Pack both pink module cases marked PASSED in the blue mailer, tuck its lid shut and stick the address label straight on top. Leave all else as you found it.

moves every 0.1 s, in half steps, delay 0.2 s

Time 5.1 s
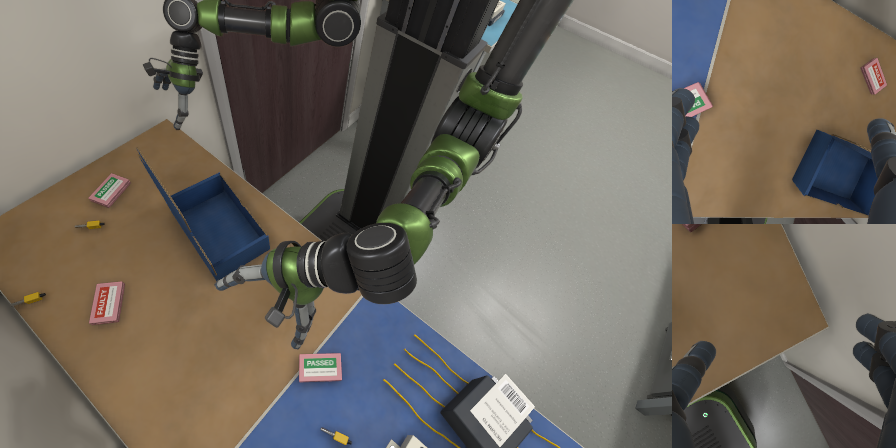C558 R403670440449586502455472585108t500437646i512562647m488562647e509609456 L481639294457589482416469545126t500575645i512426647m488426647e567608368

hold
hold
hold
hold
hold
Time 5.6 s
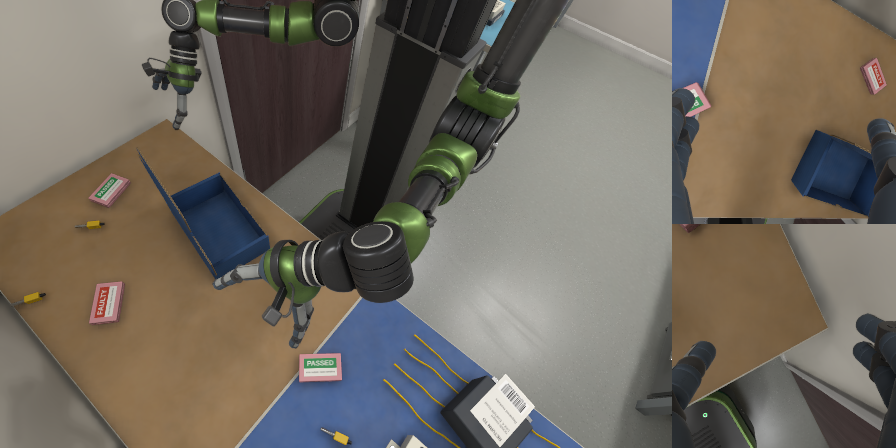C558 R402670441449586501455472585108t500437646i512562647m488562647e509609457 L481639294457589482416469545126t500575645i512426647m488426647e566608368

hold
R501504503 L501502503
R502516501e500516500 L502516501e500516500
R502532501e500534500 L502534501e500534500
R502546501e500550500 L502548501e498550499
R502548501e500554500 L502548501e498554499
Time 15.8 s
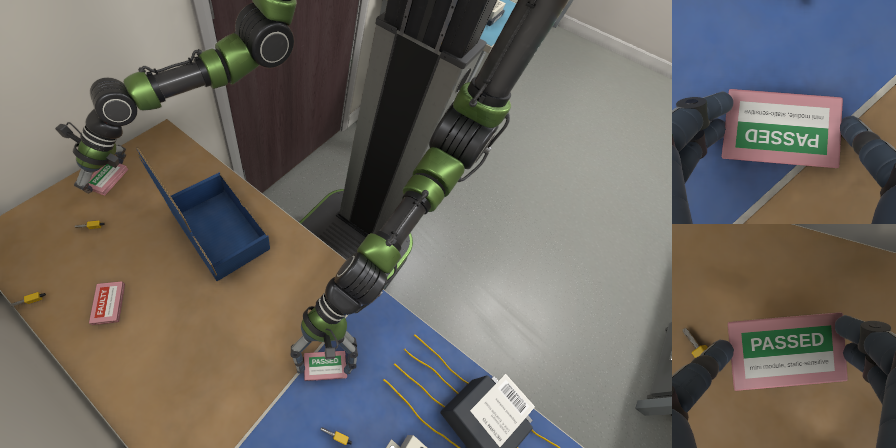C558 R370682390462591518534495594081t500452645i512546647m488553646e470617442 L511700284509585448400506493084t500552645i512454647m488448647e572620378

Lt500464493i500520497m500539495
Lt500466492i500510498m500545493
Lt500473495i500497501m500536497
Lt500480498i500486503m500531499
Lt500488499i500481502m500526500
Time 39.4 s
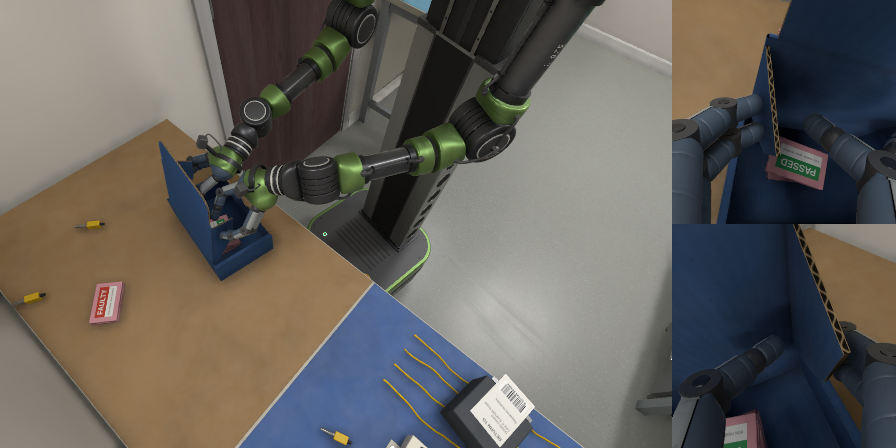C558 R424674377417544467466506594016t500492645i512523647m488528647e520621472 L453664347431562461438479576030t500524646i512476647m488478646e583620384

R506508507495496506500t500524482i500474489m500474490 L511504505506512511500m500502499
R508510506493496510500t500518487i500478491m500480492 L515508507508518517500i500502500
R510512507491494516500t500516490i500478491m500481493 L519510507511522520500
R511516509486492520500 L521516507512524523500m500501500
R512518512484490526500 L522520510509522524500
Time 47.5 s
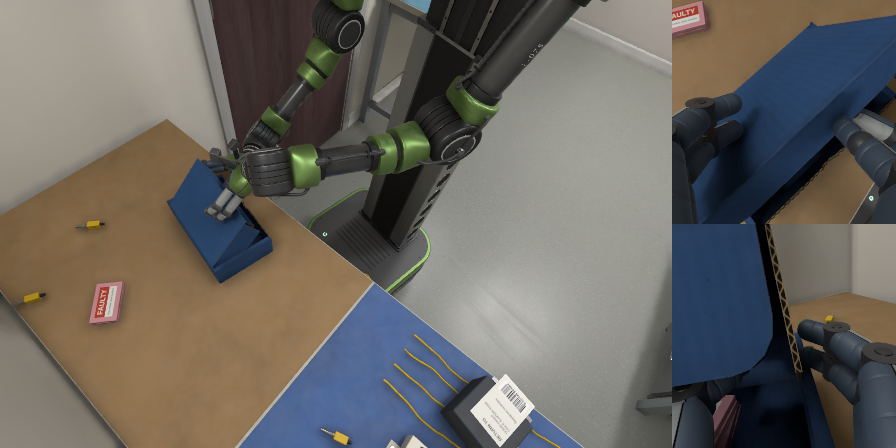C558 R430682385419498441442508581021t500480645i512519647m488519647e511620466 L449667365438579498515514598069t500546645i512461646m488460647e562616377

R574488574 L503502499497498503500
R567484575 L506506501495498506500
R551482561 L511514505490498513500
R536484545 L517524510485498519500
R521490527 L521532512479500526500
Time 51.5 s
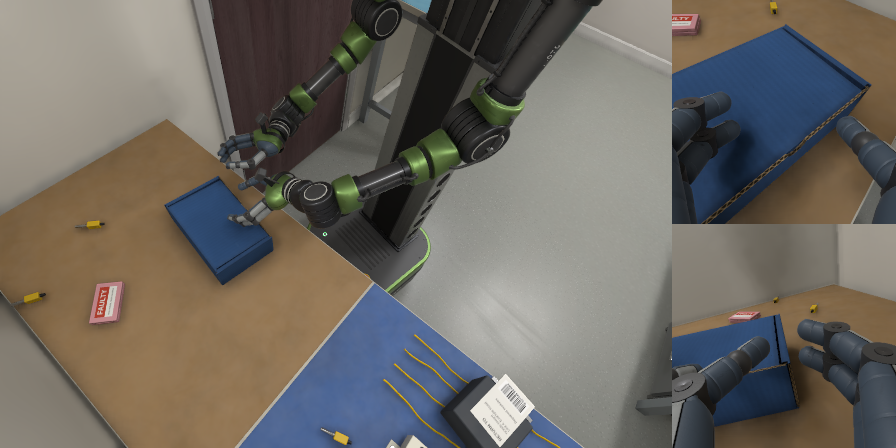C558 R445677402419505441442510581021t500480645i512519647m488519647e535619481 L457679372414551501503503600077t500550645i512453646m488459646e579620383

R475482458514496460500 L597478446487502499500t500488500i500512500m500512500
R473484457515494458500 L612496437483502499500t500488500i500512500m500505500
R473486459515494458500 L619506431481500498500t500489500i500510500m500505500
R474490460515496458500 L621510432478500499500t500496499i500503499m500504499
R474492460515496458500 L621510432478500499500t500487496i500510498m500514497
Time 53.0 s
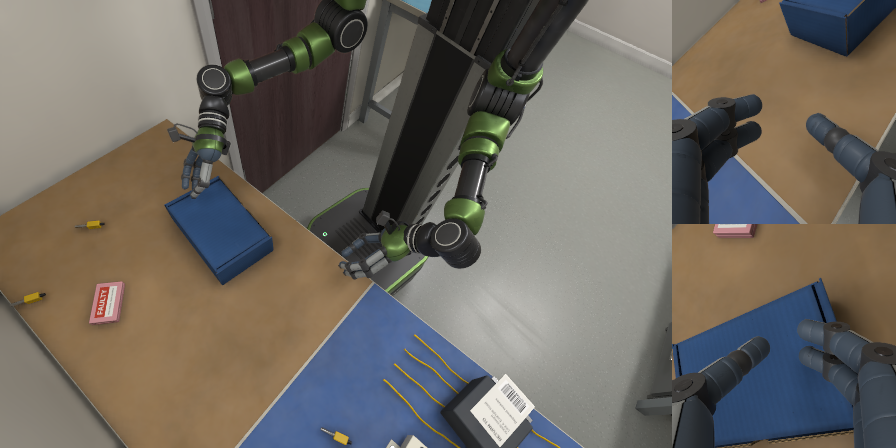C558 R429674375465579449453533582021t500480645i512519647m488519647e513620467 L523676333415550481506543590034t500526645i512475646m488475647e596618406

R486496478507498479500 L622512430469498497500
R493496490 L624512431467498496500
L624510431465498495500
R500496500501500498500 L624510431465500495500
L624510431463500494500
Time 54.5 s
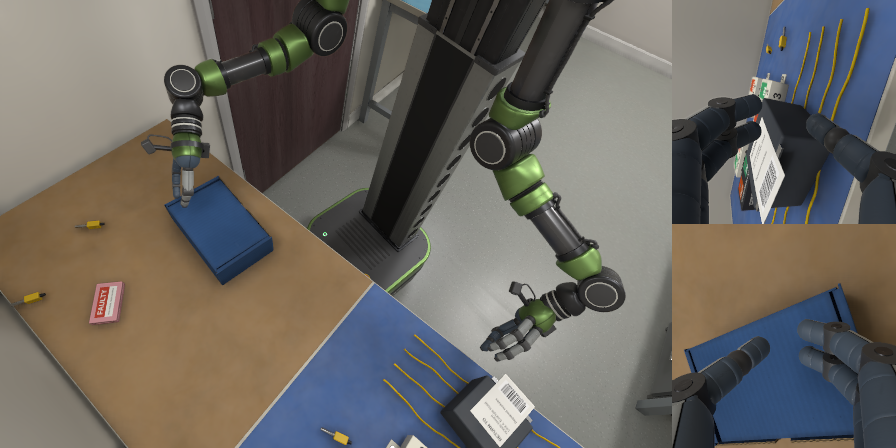C558 R426673370481587454458535584021t500480645i512519647m488519647e500618458 L600682289419527448510594533034t500526645i512475647m488475647e594620379

L581506453469498495500
L556502469480498495500
L531500486488498497500
L513498495
hold
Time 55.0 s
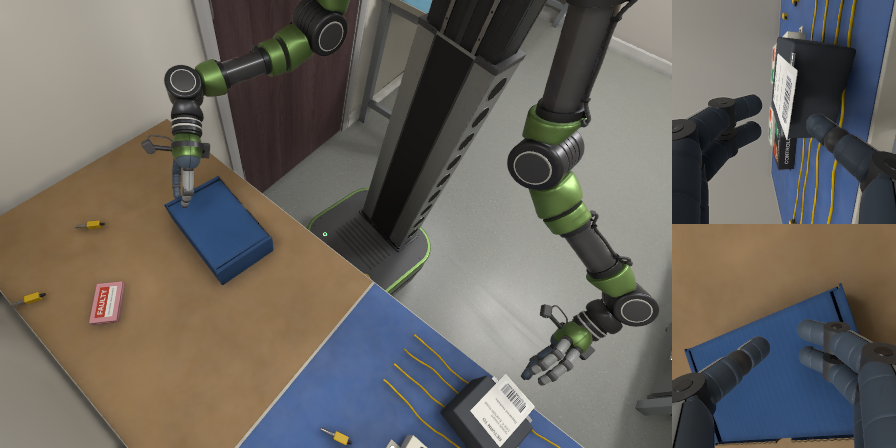C558 R426673370481587454458535584021t500480645i512519647m488519647e500618458 L618683278420518442514598512034t500526645i512475647m488475647e608616365

hold
hold
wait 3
L498498504
hold
hold
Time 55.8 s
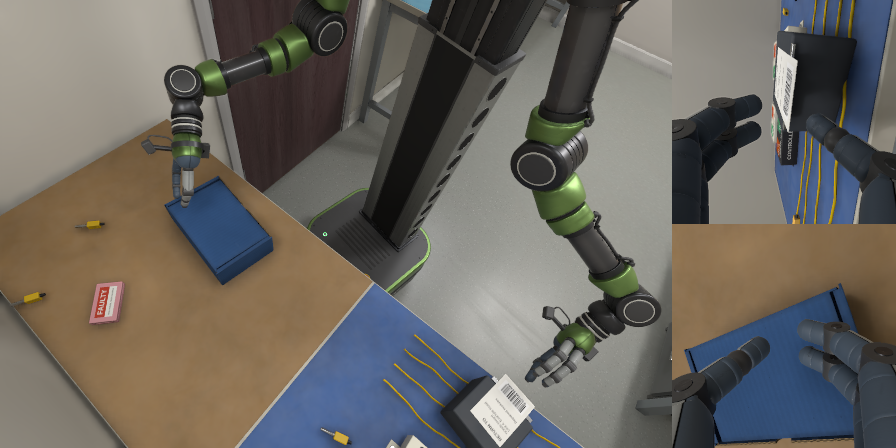C558 R426673370481587454458535584021t500480645i512519647m488519647e500618458 L619683277421517442514598510034t500526645i512475647m488475647e609616364

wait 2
L496500500t500496500i500505500m500505500
L487506494
L475512487t500496500i500505500m500505500
L468516479500498500500i500502499m500503499
L464514477t500489496i500508497m500509497
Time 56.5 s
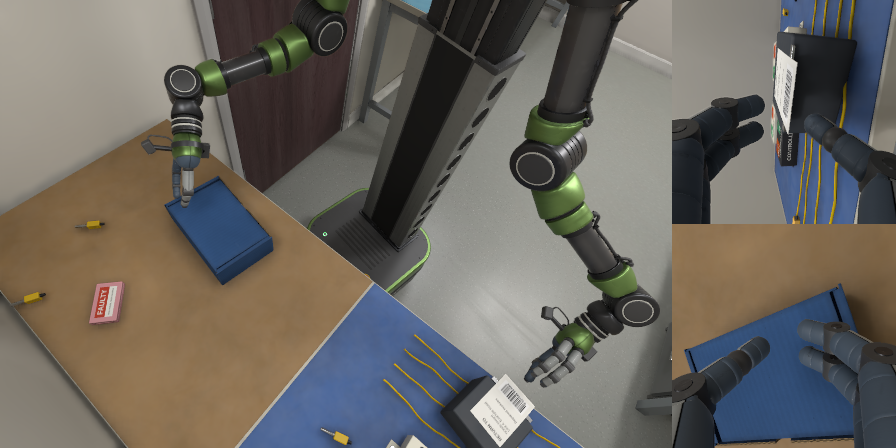C558 R426673370481587454458535584021t500480645i512519647m488519647e500618458 L618684277421517442514598510029t500524645i512478647m488478647e609616364

L468510479t500498499i500502499m500503499
L473506483t500492497i500507498m500507498
L480504486t500504503i500497502m500496502
L488502492
L495500498
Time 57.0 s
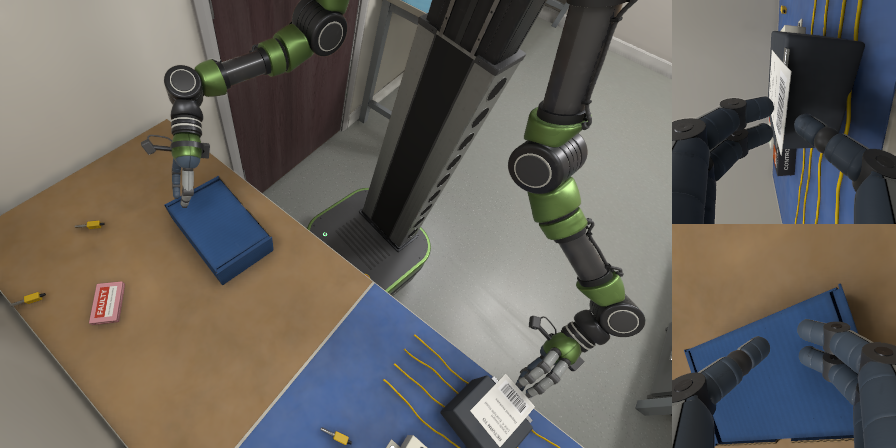C558 R426673370481587454458535584021t500480645i512519647m488519647e500618458 L611687272421517441514598511016t500517643i512484645m488485645e608616362

hold
Lt500495500i500504500m500505500
Lt500494500i500505500
Lt500494500i500505500m500506500
Lt500494500i500505500m500506500
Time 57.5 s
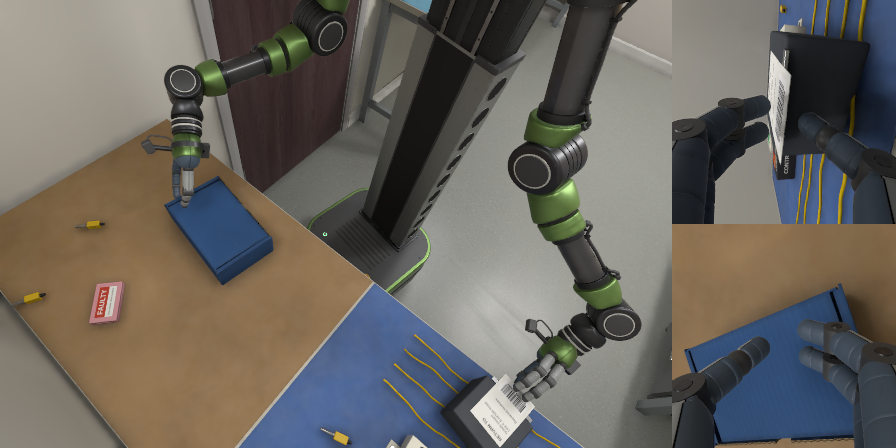C558 R426673370481587454458535584021t500480645i512519647m488519647e500618458 L610687271421517441514598511021t500519646i512482647m488482647e607615361

Lt500494500i500505500m500506500
Lt500494500i500505500m500506500
Lt500494500i500505500m500506500
Li500505500m500505500
Lt500498499i500505500m500501499
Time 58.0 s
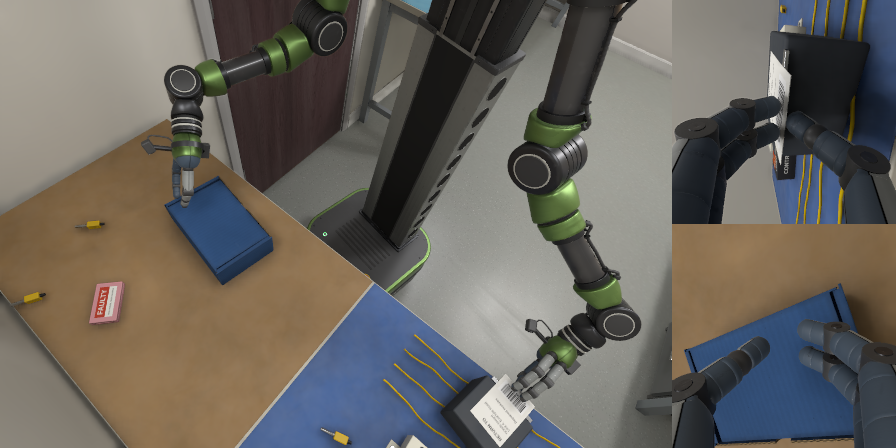C558 R426673370481587454458535584021t500480645i512519647m488519647e500618458 L610687271421517441514598511003t500510646i512489647m488491647e607615362

Lt500488493i500508496m500510495
Lt500477486i500516491m500519490
Lt500470480i500522487m500525486
Lt500472481
Lt500473482
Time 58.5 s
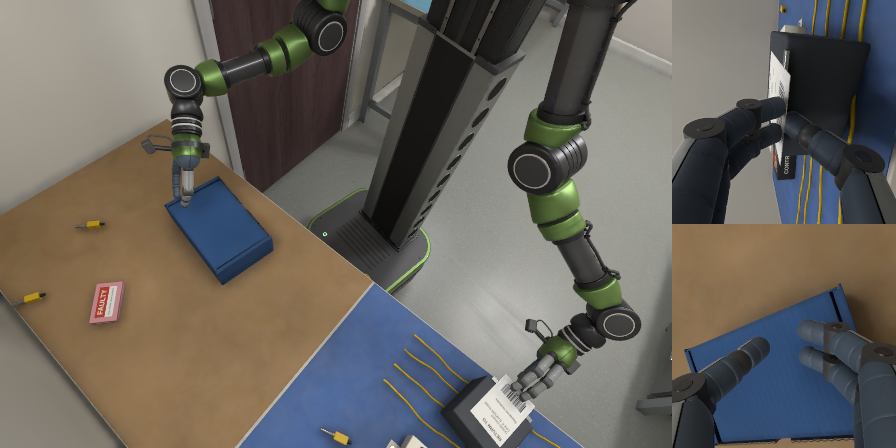C558 R426673370481587454458535584021t500480645i512519647m488519647e500618458 L610687271421517441514598510000t500506645i512493646m488493647e607615361

hold
R501498498500498500500 L501494503
R499500493500494500500 L501484503
R495500487500492500500 L499474502
R494500484500490500500 L497466501
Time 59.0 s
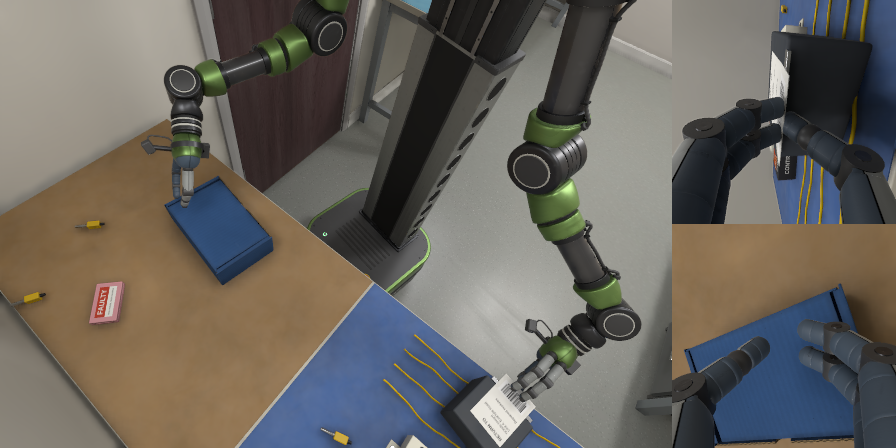C558 R426673369481587454458535584021t500480645i512519647m488519647e500618458 L609687271421517441514599510000t500505644i512493646m488493646e607616362

R495498487 L497458501
L497452501
R500498500498498499500 L497446501
L497444501
L498434504
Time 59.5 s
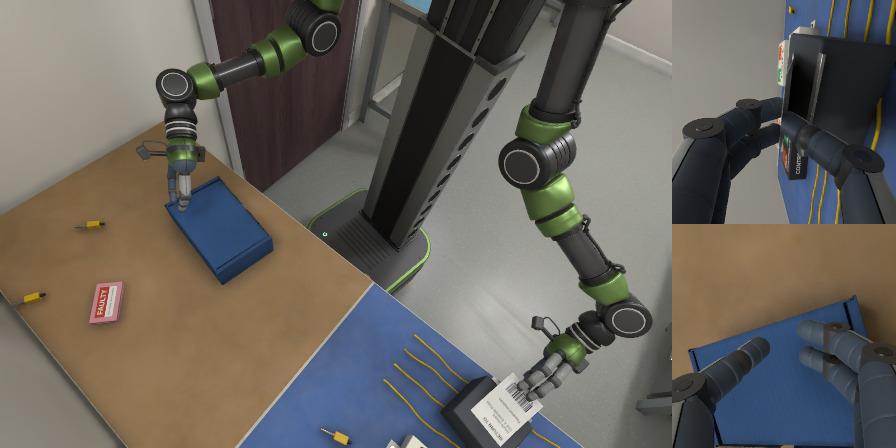C558 R425674366483587453454535581021t500480645i512519647m488519647e496617456 L609679271421518441514598511000t500504644i512493646m488494646e604617365

L497420507
L476418518503500497500t500475484i500522487m500525486
L440434530508500493500
L404458542511502490500
L381476549513502486500
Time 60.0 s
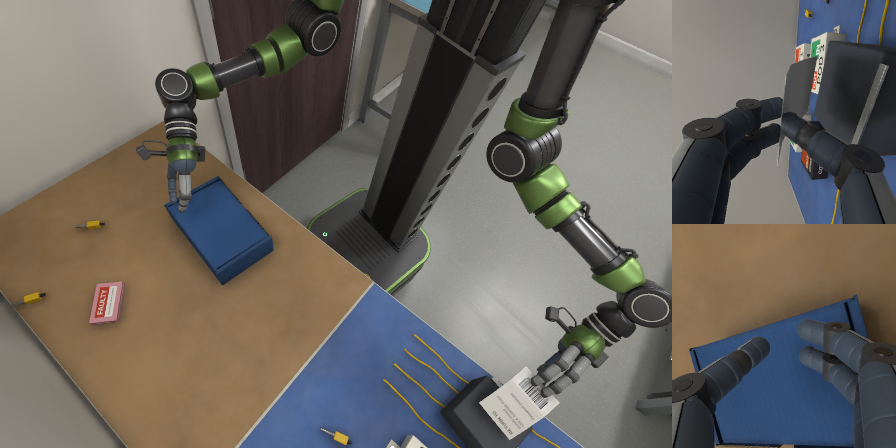C558 R425673366484587453453536581021t500480645i512519647m488519647e496617456 L607665272422519441515598512000t500504644i512493646m488494646e600619370

L373486552511500485500
L370490553511500485500
L371492555510500487500
L371494555511500490500
L373496556511500490500
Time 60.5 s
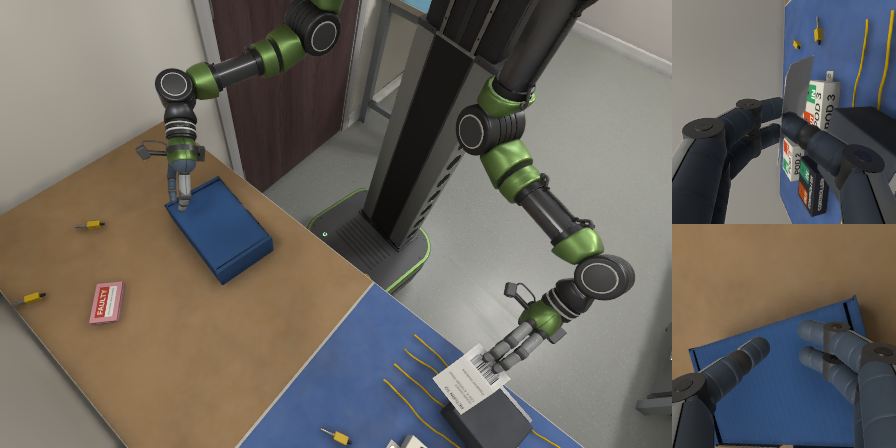C558 R425674366484587453453536581021t500480645i512519647m488519647e496617456 L582661281424533444525594521000t500504644i512493646m488494646e588621387

L374496559509500489500
L375494562509500491500
L376494564509500491500
L378494565508500493500
L379494568506500492500
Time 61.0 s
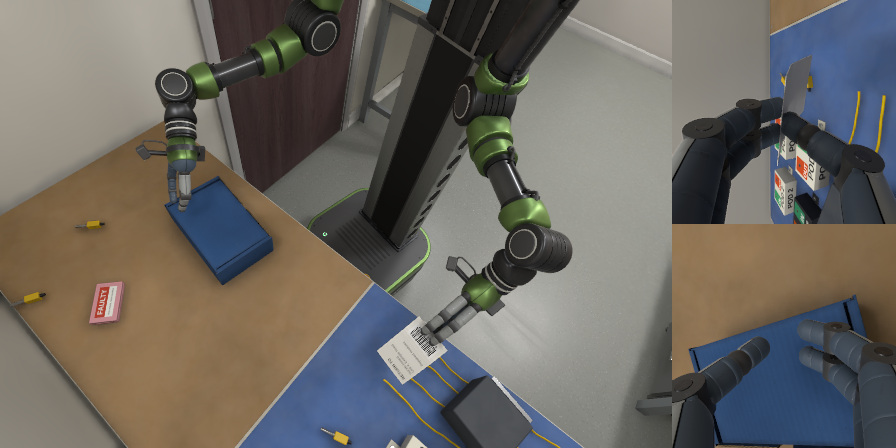C558 R425674367484587453453536581021t500480645i512519647m488519647e496617456 L555660293428543446533590528000t500504644i512493646m488494646e588619403

L380494570505500494500
L382494571505500494500
L383494574505500494500
L384494577505500494500
L383494578504500495500
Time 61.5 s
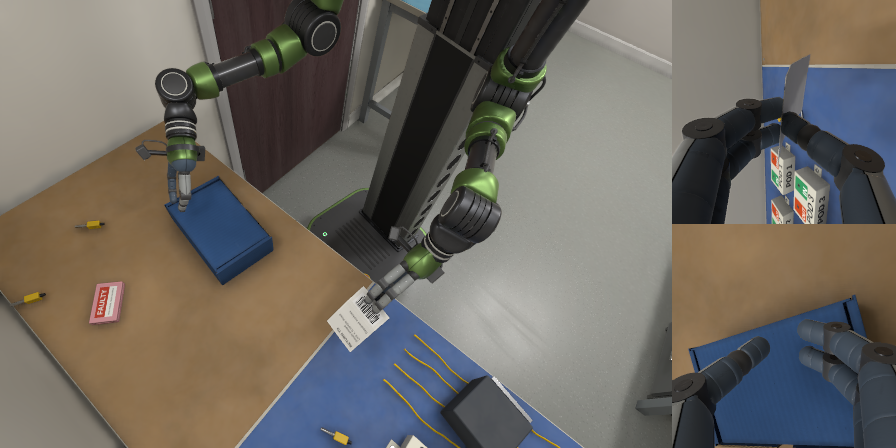C558 R425674367484587453453536581021t500480645i512519647m488519647e496617456 L532660306431550447538587532000t500504644i512493646m488494646e599618408

L385494579504500495500
L386496580503500497500
L387494583503500497500
L389496583503500497500
L388496585t500476485i500523487m500525485
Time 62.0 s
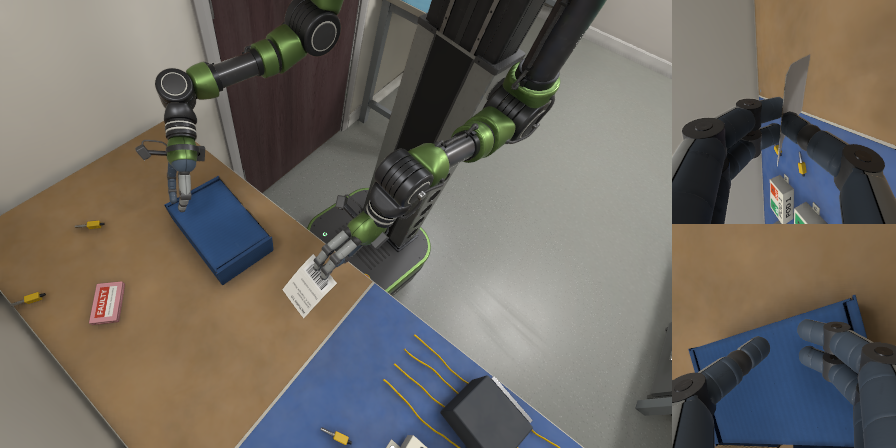C558 R425674367484587453453536581021t500480645i512519647m488519647e496617456 L507659321434554448541584535000t500504644i512493646m488494646e604619398

L388496585501498498500
L388496585501498498500
L388498585
L390500586501500498500
L391502584501500498500
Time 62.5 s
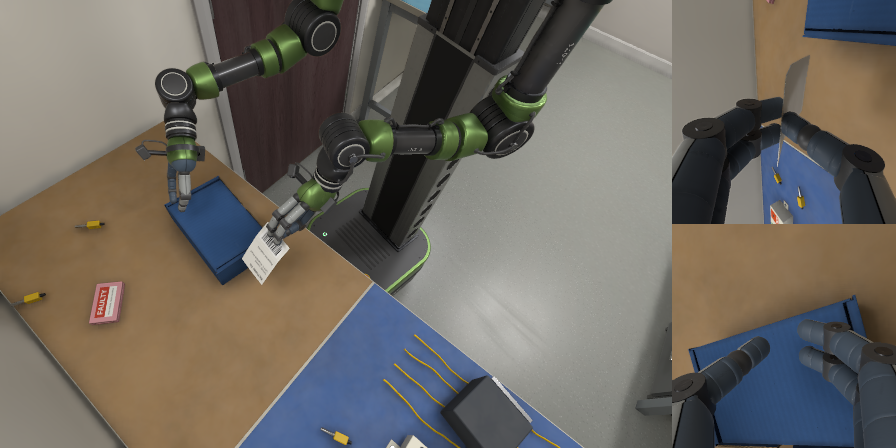C558 R425674367484587453453536581021t500480645i512519647m488519647e496617456 L481658340436556448542583537000t500505644i512493646m488494646e594621388

L390502586500498500500
L392502583500498500500
L398504579
L415504565500500500500
L438504549500500500500
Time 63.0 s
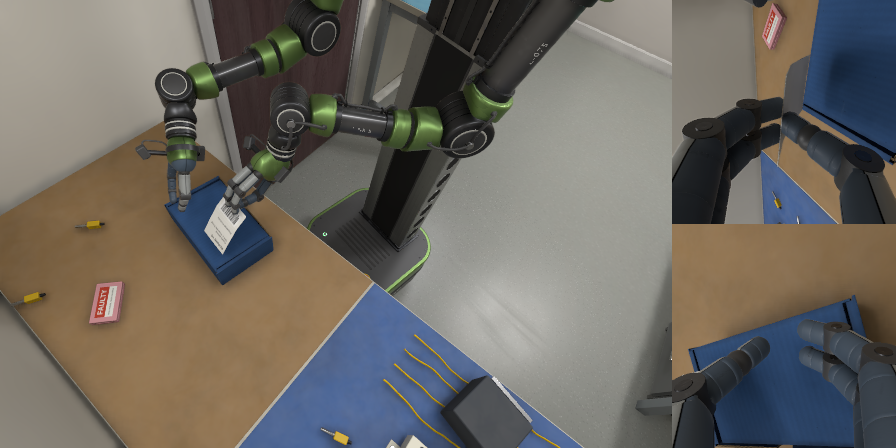C558 R425674367484587453453536581021t500480645i512519647m488519647e496617456 L457659358437556446543583537000t500505644i512493646m488494646e573619385

L464502530
L484500515
hold
hold
hold
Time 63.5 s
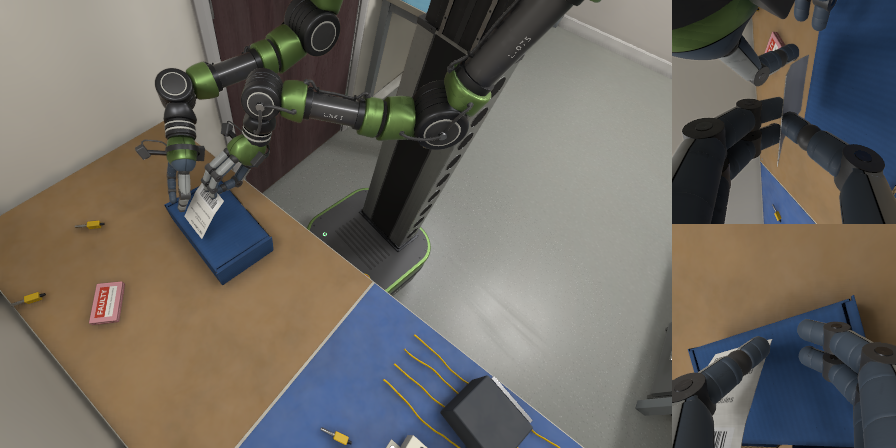C558 R425674367484587453453536581021t500480645i512519647m488519647e496617456 L446660366438556446543583537000t500505644i512493646m488494646e561616387

hold
hold
L503498499
L503498497
hold
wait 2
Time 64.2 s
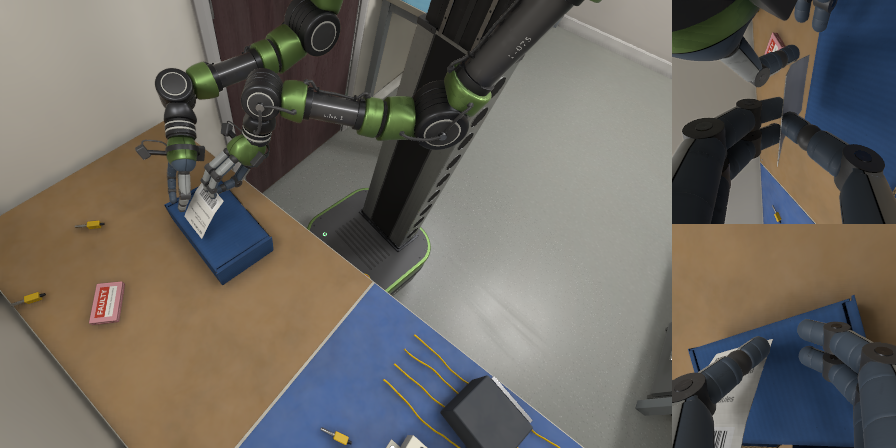C558 R425674367484587453453536581021t500480645i512519647m488519647e496617456 L446660366437557446543582537000t500505644i512493646m488494646e560616387

L504508502t500477486i500524486m500526485
L504520502
L504534502
L505542502500498500500
L510544507
L517544512501500498500
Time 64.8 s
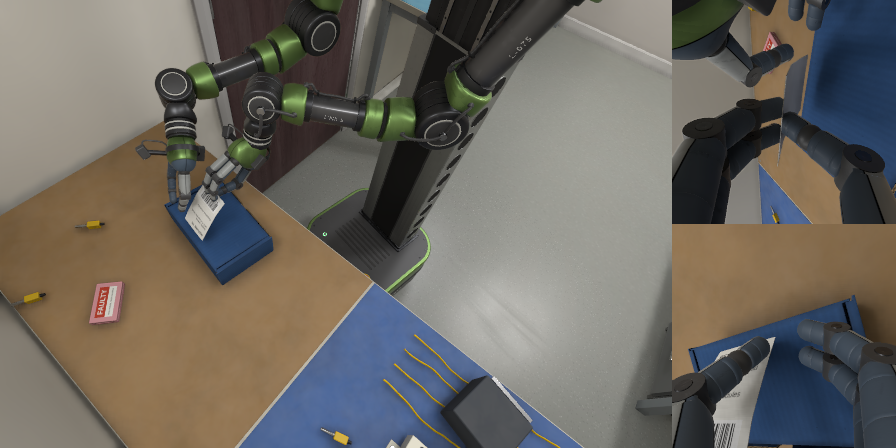C558 R425674367484587453453536581021t500480645i512519647m488519647e496617456 L447663366437557446543582537000t500505644i512494646m488494646e561616387

L522542514504500495500
L521540516505500494500
L521542516509500491500
L518542513509500489500
L515538511509500489500
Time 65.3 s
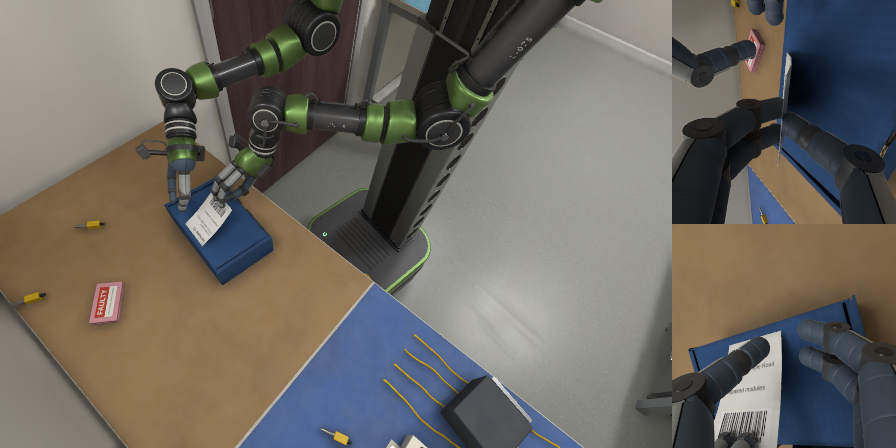C558 R425674367484587453453536581021t500480645i512519647m488519647e496617456 L449671368439558447544581538000t500505644i512494646m488494646e562617387

L512532508509500491500
L508520506
hold
hold
hold
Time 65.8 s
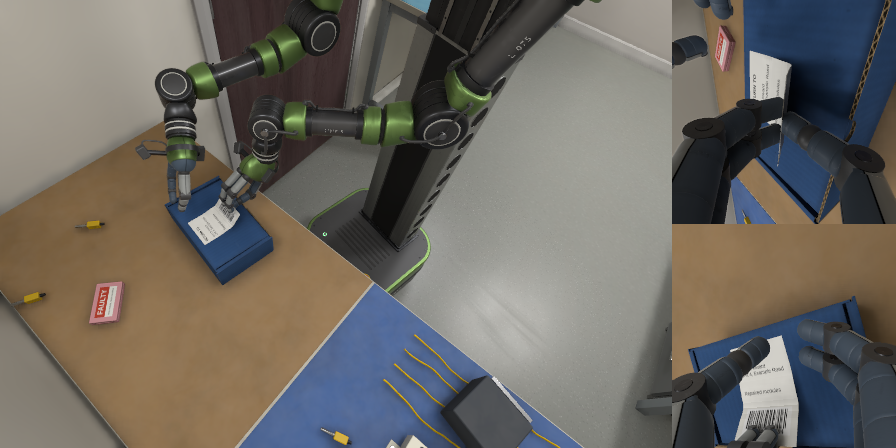C558 R425674367484587453453536581021t500480645i512519647m488519647e496617456 L452680370443566450549575543000t500505644i512494646m488494646e561616387

R508500493 L503498499t500482491i500519490m500520489
R517504482 Lt500494497i500507497m500507497
R531508461 Lt500501500i500499500m500499500
R545512446 Lt500502500i500498500m500498500
R548518443 Lt500503500i500497500m500497500
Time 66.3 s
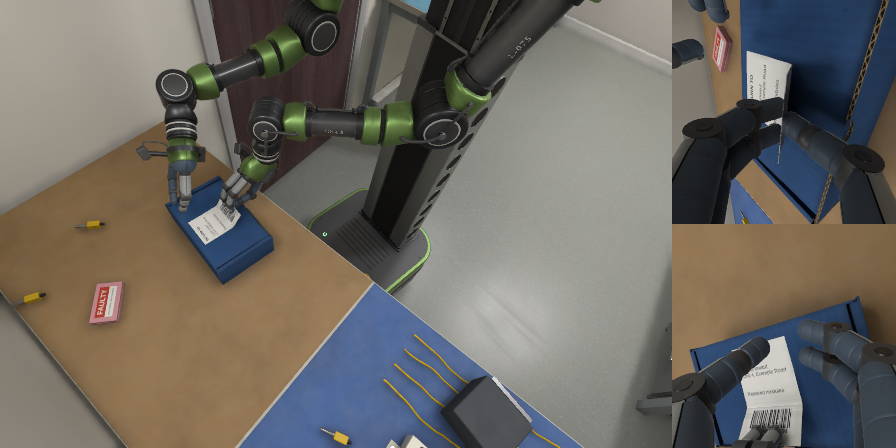C558 R425674366484587453453536581021t500480645i512519647m488519647e496617455 L452680370443566451550575544000t500505644i512493646m488494646e560616387

R541522453 Lt500504500i500496500m500496500
R528526469 Lt500509500i500494500m500493500
R515528482 Lt500510501
R508528493 L504498502t500509501
R503526497 Lt500506501
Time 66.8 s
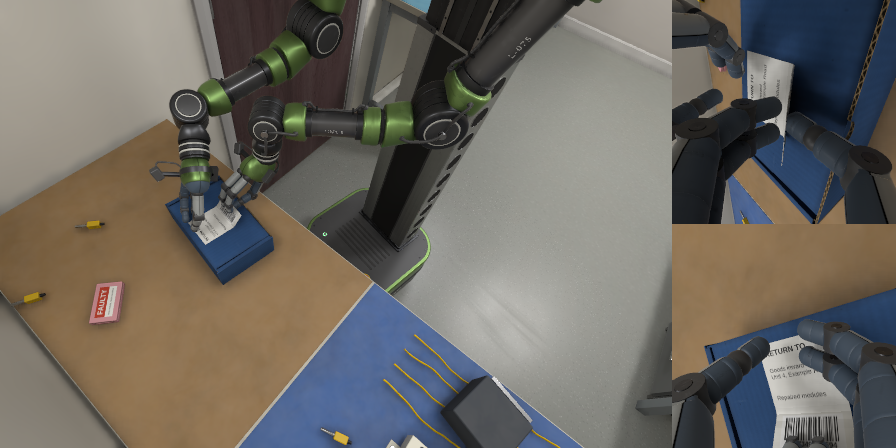C558 R433678356484587453453536581021t500480645i512519647m488519647e497616452 L452680370443566451550575544005t500510644i512489646m488489647e560616387

R502518501 L505498502
Rm500503501 L505498502
hold
Rm500506503 L504498502t500499500
Rm500508503
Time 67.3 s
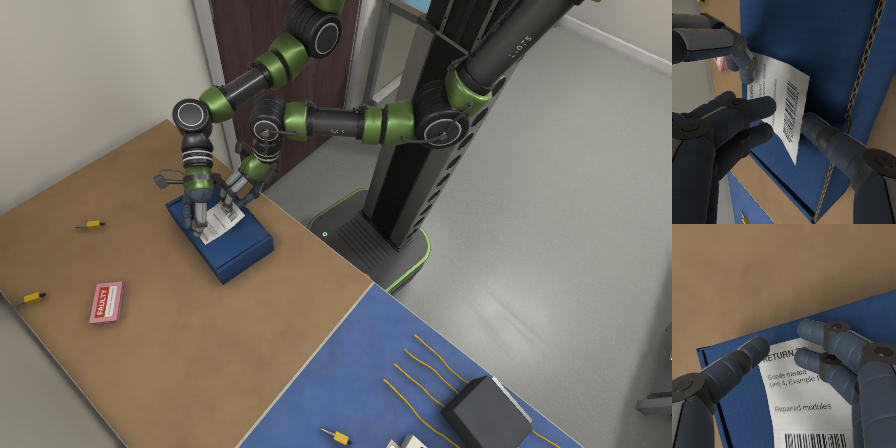C558 R434682355484586452453536581019t500480645i512519647m488514645e496616451 L453680371443566451550575543018t500520646i512486646m488485647e561616387

Rm500509504 L505498502t500498500
Rm500510504 L505498502t500498500
Rm500511505 L507498503t500498500
Rm500512505 Lt500498500
L507498503
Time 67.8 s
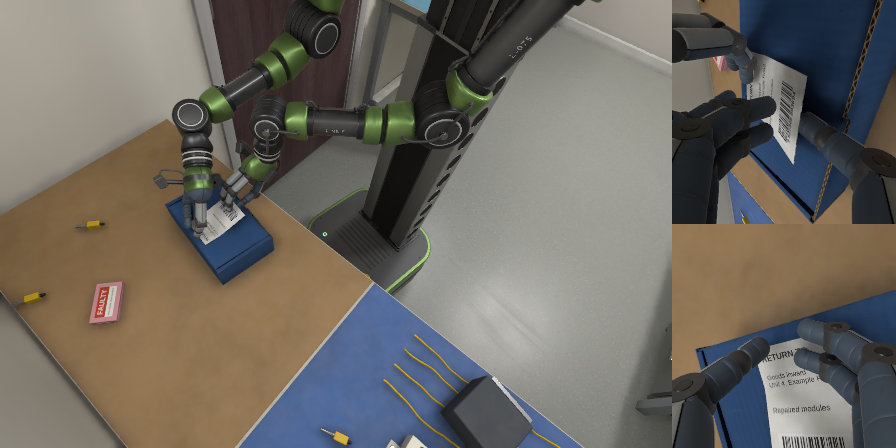C558 R433682355484587453453536581019t500480645i512519647m488514644e496616451 L453680371443566451549575543016t500518646i512486646m488485647e561616387

Rm500513505 L506498505
Rm500514505 L506498505
Rm500515505 L508498506
Rm500515505 L510498507
Rm500516505 L514498508
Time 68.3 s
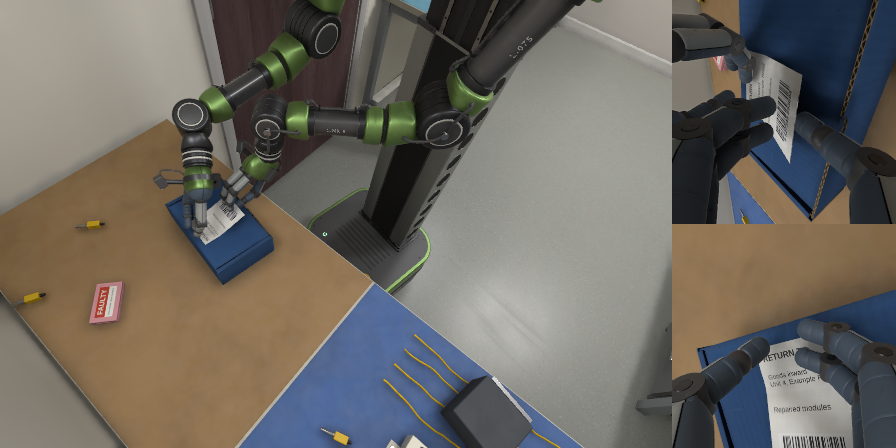C558 R434682355484587453453536581020t500480645i512519647m488515645e496616451 L453680371443566451549575543014t500516646i512486646m488485647e562617387

Rm500517505 L515498511t500500499
Rm500518505 L518498513
Rm500518505 L511498509
Rm500519505 L506500505
Rm500519505
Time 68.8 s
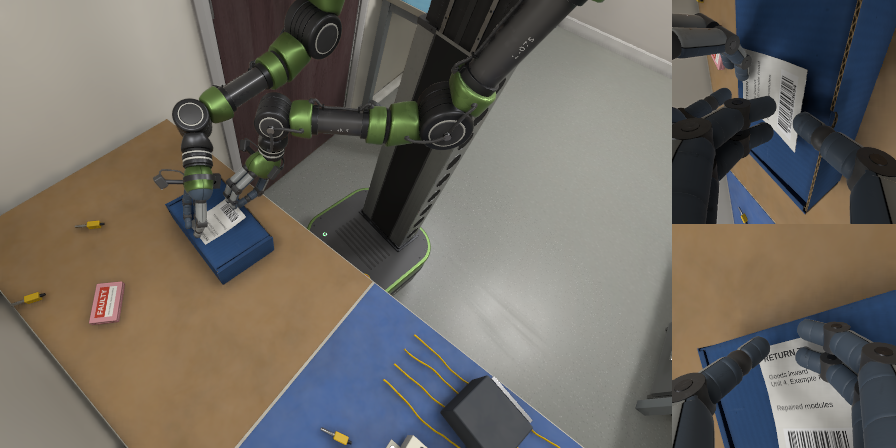C558 R434682354484586452453536581020t500480645i512519647m488516646e496616451 L455680373443566451549575544014t500516645i512486646m488485647e564617388

hold
Rm500520505
Rm500521505
hold
R503504503m500522505 L505496502
R503492503 L513488510
R511482509m500522505 L528474511t500509500i500491500m500491500
R526474521m500521504 L547454504t500513500i500486500m500487500
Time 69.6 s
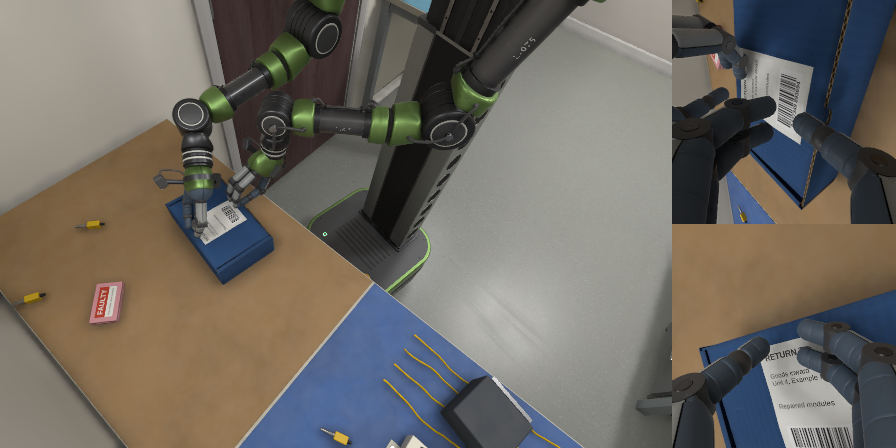C558 R434681354484586452453536581021t500480645i512519647m488517646e496616451 L456680374443566451549575544014t500516645i512486646m488485647e564617388

R548476535m500515502 L566434491
R570484549m500507500 L581420476t500507500
R570496549m500490498 L586414465
R553514538m500483496 L585416459
R530524520m500484497 L569428464
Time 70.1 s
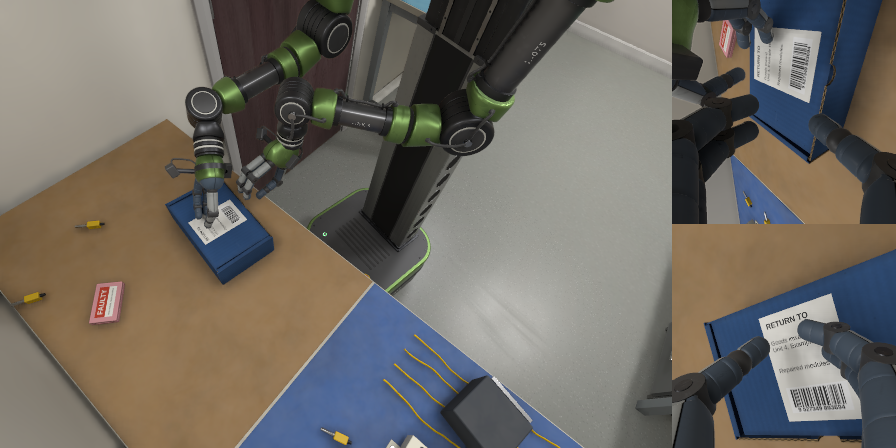C558 R440677359484587453453536581031t500480645i512519647m488538651e503618457 L466670373443566451550575544038t500528645i512473646m488473647e575620387

R512532508 L550448472
R504526502m500495499 L530468483
Rm500498499
R502502501
R504488502 L504498500
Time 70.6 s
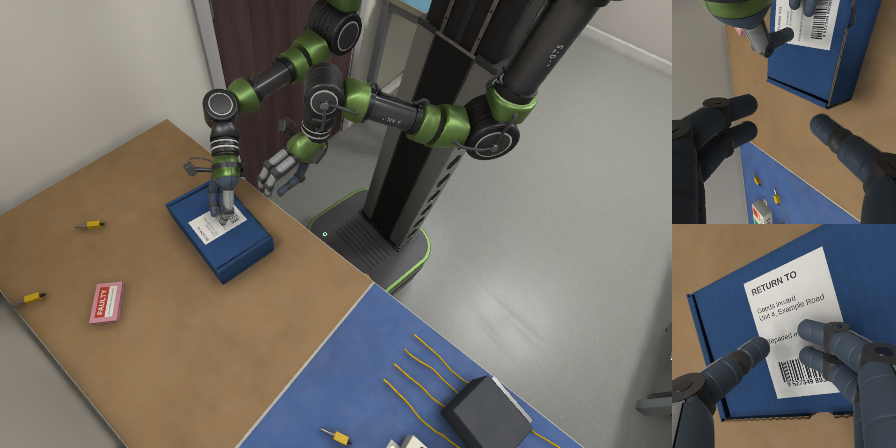C558 R447682364484586452453536581021t500480645i512519647m488519647e509620462 L479657367443566451550575544040t500529645i512472646m488472647e587621386

R501470507t500491500i500508500m500512501
R497446516i500509500m500512501
R491426533t500492500m500508500
R487410553
R482406564
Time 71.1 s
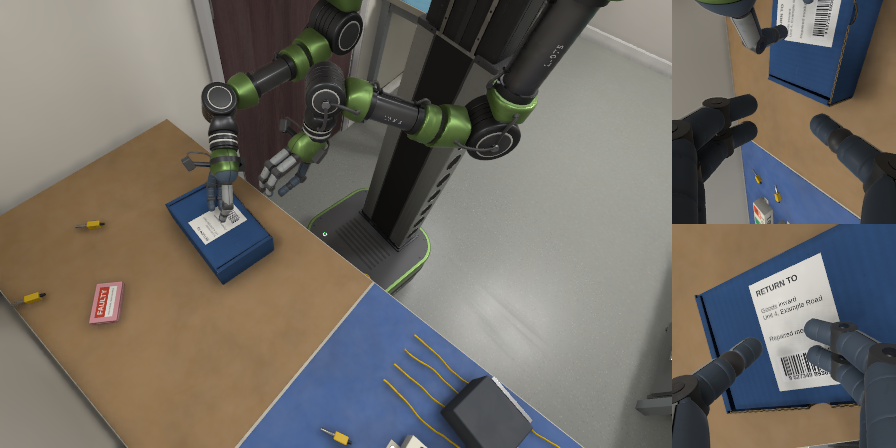C558 R446677365484587453453536581036t500473645i512525647m488527647e510620463 L480656366443566451550575544040t500529645i512472646m488472647e588621386

R481412566
R484426554
R488446541
R494466523
R499484513
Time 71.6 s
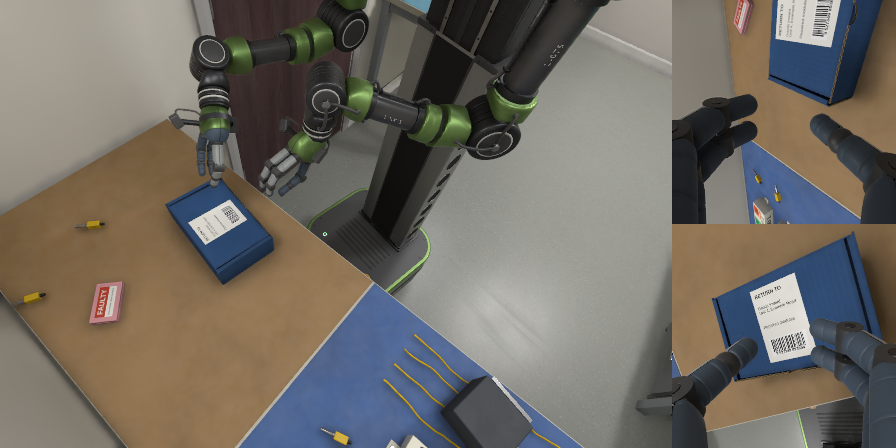C558 R443660376484586452453536581040t500471646i512528647m488528646e514620468 L480656366443566451550575544040t500529645i512472646m488472647e588621386

hold
hold
R502498501
hold
hold
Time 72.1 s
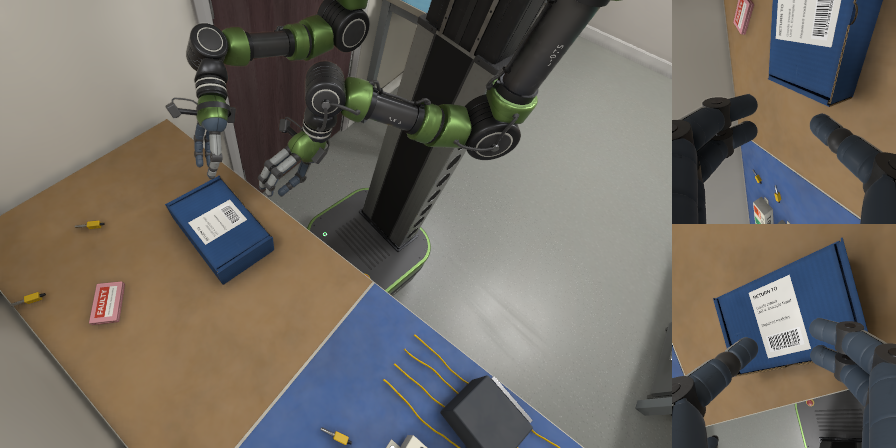C558 R442656379484587453453536581040t500471646i512528647m488528646e514621468 L480656366443566451550575544040t500529645i512472646m488472647e588621386

hold
hold
hold
hold
hold
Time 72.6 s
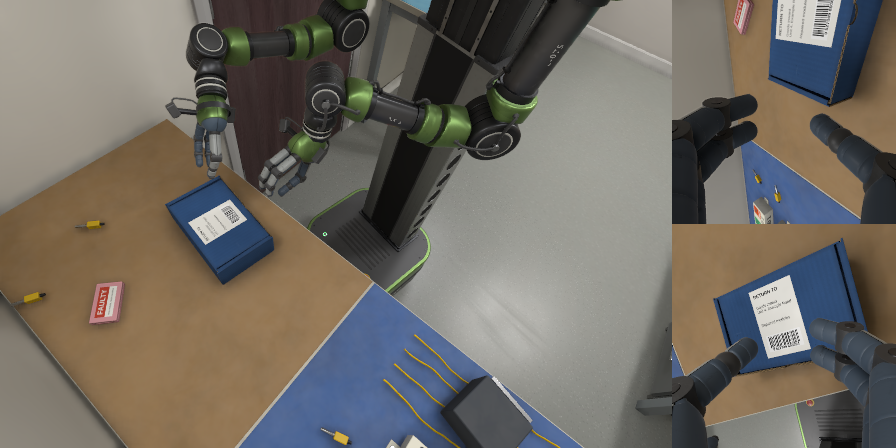C558 R442656379484587453453536581040t500471646i512528647m488528646e514621468 L480656366443566451550575544040t500529645i512472646m488472647e588621386

done
